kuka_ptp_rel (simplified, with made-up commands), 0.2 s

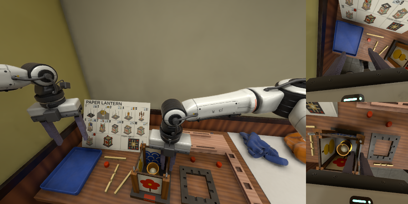R joints 100 41 -103 118 -86 80 -78, 385 -146 937, 0 0 -100, -44 -90 0, 20. L joints 119 29 -123 78 -61 80 -140, 540 200 1026, 0 0 -100, 0 -100 0, 80. Torso joints 380. Base. Camera 157 -24 1374, 83 -23 -50, -27 -96 0

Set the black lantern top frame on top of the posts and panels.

R: PTP_REL {A1 1.34, A2 0.17, A3 1.21, A4 0.10, A5 1.82, A6 1.42, A7 -0.18}
L: PTP_REL {A1 0.04, A2 0.07, A3 -0.01, A4 0.12, A5 -0.02, A6 -0.03, A7 0.04}
